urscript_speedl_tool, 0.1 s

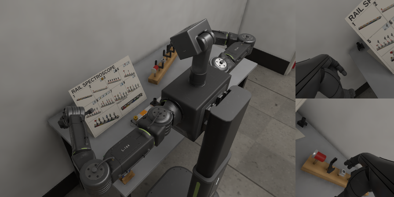R 161 902 1297, -1 100 1, -75 -1 66, 81, tips 13 -10 103, 20 88 105, 5 87 105, -9 34 55, -18 32 50. L -356 903 711, 0 100 0, 75 0 -66, 21, tips 12 -16 104, 13 -62 105, 5 -37 63, -8 -34 55, -18 -32 50. Base. Camera 1113, 0 71 71, 100 1 0

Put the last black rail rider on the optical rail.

speedl(in_tool([0.029, 0.013, -0.014, 0.00, 0.00, 0.00]), a=5) # right
rq_move(13) # right
set_thumb([-0.011, 0.084, 0.011]) # right
set_index([-0.003, -0.056, 0.012]) # right
set_middle([-0.005, -0.061, 0.006]) # right
set_ring([0.000, 0.000, 0.000]) # right
set_little([0.000, 0.000, 0.000]) # right
speedl(in_tool([0.000, 0.000, 0.000, 0.00, 0.00, 0.00]), a=5) # left
rq_move(189) # left
set_thumb([0.000, 0.000, 0.000]) # left
set_index([0.000, 0.000, 0.000]) # left
set_middle([0.000, 0.000, 0.000]) # left
set_ring([0.000, 0.000, 0.000]) # left
set_little([0.000, 0.000, 0.000]) # left
set_base([0.000, 0.000, 0.00])
